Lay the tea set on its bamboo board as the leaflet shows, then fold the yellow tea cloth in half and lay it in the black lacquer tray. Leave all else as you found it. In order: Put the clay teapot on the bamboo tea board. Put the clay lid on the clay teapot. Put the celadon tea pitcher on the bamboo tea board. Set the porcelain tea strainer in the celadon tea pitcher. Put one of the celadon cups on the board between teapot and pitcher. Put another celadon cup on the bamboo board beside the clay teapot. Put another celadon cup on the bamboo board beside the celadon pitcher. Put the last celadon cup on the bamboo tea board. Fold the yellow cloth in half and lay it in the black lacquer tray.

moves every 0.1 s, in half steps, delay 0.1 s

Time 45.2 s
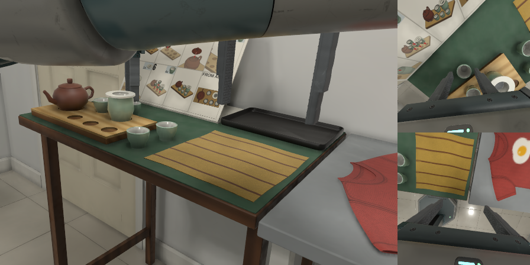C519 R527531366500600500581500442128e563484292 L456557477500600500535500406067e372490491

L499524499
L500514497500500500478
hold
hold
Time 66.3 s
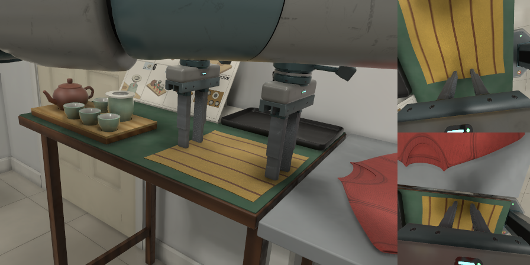C519 R542568392500600500439500421040e566495311 L500568425500600500439500421040e427498469

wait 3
L497502500
R497502500500498500490 L497504500500498500490
R497504500500500500500 L497504500500500500500
R497504500500500500490 L497504500500500500490
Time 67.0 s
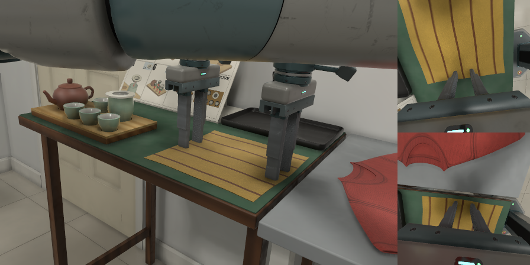C519 R542568392500600500439500421038e566495311 L500568425500600500439500421030e427498469

R499504499500500500490
R499504499500500500490 L497504500500500500490
R499504499500500500490
R499504499500500500490 L499504499500500500494
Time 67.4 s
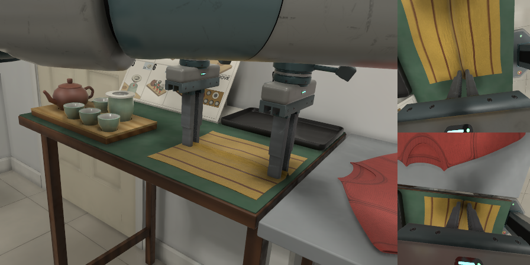C519 R542568392500600500439500421020e566495311 L500568425500600500439500421012e427498469

R499504499500500500494 L497504500500500500494
R499504499500500500494
hold
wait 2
R499480499 L497482500
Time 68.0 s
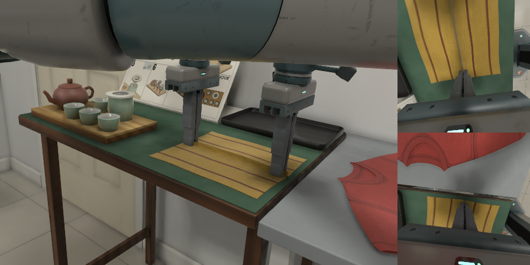C519 R542568392500600500439500421003e566495311 L500568425500600500439500421003e427498469

R499454499 L499454501
R499416499 L500416500
R497388497 L497388500
R496372499 L496374499
